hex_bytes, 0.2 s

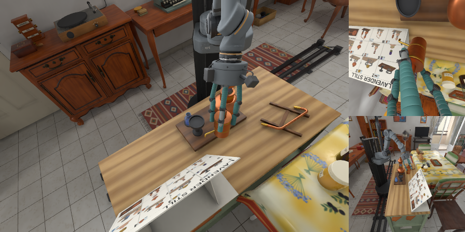R 80 501 332, -14 87 -47, 27 50 83, 67. Base. Camera 722, -13 79 60, 99 16 0

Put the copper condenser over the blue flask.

8B08017B57FC8D499A7F3800800800
